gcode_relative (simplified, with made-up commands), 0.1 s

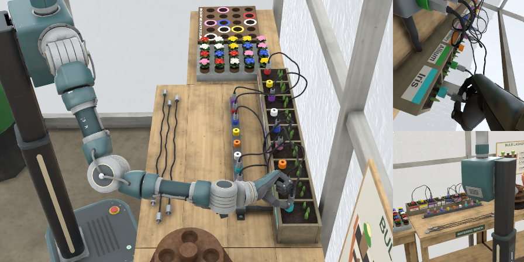R 532 -657 149, 72 -61 -33, 67 74 8, 3, tips 18 34 106, 19 58 108, 7 45 62, -10 43 56, -22 42 51. Base. Camera -40 -1353 1192, 28 69 -67, 92 -40 -3

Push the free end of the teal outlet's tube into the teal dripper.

G91 G1 X0.0 Y0.0 Z-2.0 A0.0 B0.0 C0.0 S0.0
